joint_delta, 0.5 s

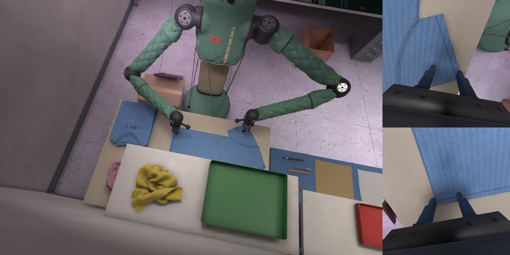R joints 33 43 -52 115 -128 99 -34, 628 -196 38, 0 0 -100, 100 0 0, 50. L joints 78 63 -114 128 -117 68 -18, 517 284 38, 0 0 -100, -100 1 0, 50. Torso joints 739. Camera 1159 -47 1434, -38 -3 -93, -18 98 4

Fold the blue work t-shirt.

R493497503495493497495500 L494497499495495496501500
